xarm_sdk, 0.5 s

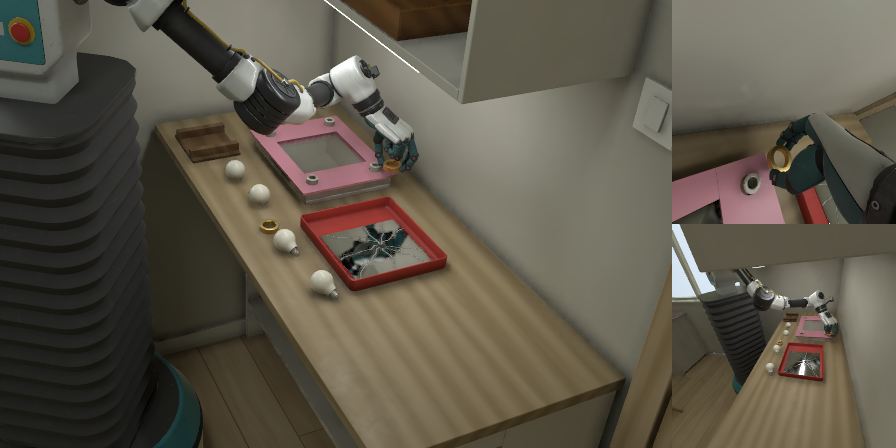R 296 -669 78, 0 -1 -100, -17 -99 1, 35, tips 15 20 124, 24 69 126, 7 71 125, -10 42 56, -22 42 51. Base. Camera -1412 -765 1033, 83 10 -55, 16 -98 6
arm.set_servo_cartesian([295.6, -668.9, 78.5, 179.6, -0.1, -9.7])
arm.set_gripper_position(307)
arm.move_thumb(15.0, 20.3, 124.4)
arm.move_index(24.1, 69.3, 125.8)
arm.move_middle(6.6, 70.6, 125.4)
arm.move_ring(-10.1, 42.4, 56.1)
arm.move_little(-22.0, 41.8, 51.0)
base.move(0.0, 0.0, 0.0)

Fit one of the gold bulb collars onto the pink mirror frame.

arm.set_servo_cartesian([321.7, -628.4, 73.8, 179.8, 0.0, -9.6])
arm.set_gripper_position(175)
arm.move_thumb(15.9, 33.4, 122.4)
arm.move_index(23.1, 63.1, 124.5)
arm.move_middle(6.0, 64.4, 123.5)
arm.move_ring(-10.3, 42.9, 55.7)
arm.move_little(-21.4, 41.5, 51.2)
base.move(-0.3, 0.0, 0.0)
